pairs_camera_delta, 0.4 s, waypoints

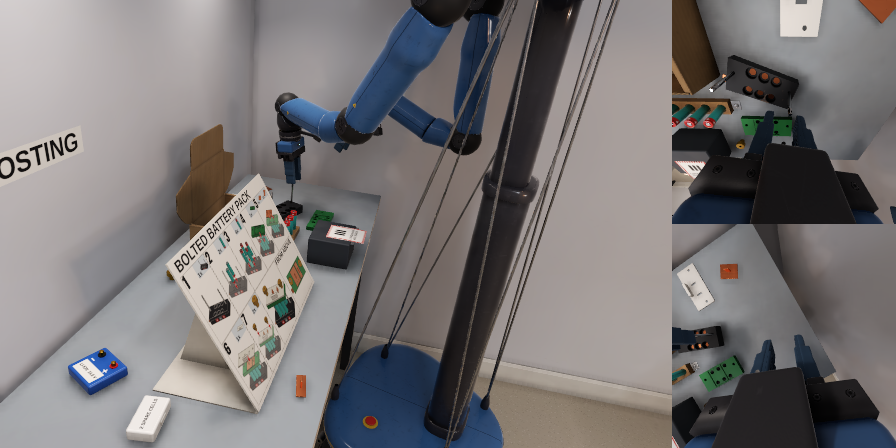R 20 -264 1617, -45 69 57, 51 -33 80, 30. L -133 -145 1493, 4 91 41, 35 -39 85, 30. Base. Camera 652, 10 -89 -44

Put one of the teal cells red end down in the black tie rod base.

R: position x=+0 y=+0 z=+0 | L: position x=+2 y=+12 z=-86 rotation rx=+10.4 ry=-16.7 rz=-7.7 | base forward=+0 left=+0 turn_left=+0.0
